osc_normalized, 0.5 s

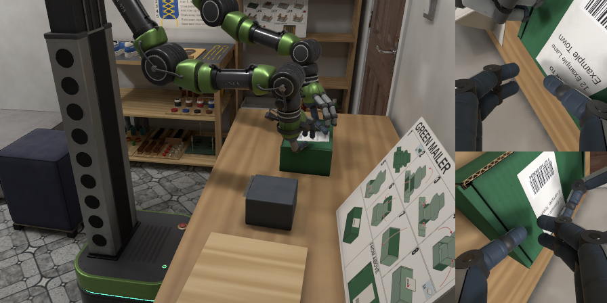R 665 -239 905, 35 67 -65, 29 59 76, 11, tips 0 -13 145, 12 15 147, -12 15 147. L 725 -171 921, 42 -67 -61, -24 57 -79, 27, tips 0 23 146, 12 -21 147, -12 -21 146. Base. Camera 632 -1300 1378, -16 88 -44, 98 18 -1

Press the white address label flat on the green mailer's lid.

[0.000, 0.000, 0.000, 0.000, 0.000, 0.000, 0.51, 0.000, -0.015, 0.003, 0.000, 0.000, 0.000, 0.000, 0.000, 0.000, 0.005, -0.009, -0.055, -0.021, -0.028, 0.106, 0.58, 0.000, 0.000, 0.000, 0.000, 0.000, 0.000, 0.000, 0.000, 0.000, 0.000, 0.000, 0.000]
